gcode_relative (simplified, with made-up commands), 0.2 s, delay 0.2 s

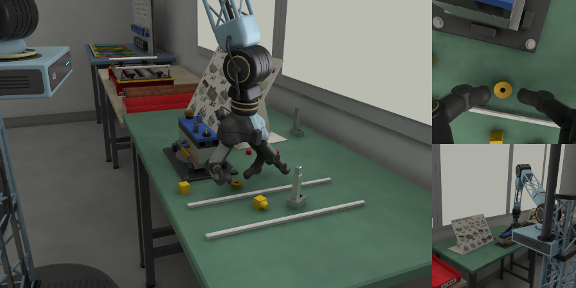R 596 -248 23, -3 8 -100, 95 31 0, 36, tips 0 -31 158, 30 122 159, 0 29 160, -30 124 157. Base. Camera 371 -1009 423, 20 91 -36, 98 -21 1

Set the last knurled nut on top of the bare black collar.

G91 G1 X0.5 Y-0.5 Z-2.1 A0.0 B0.0 C0.0 S36.4
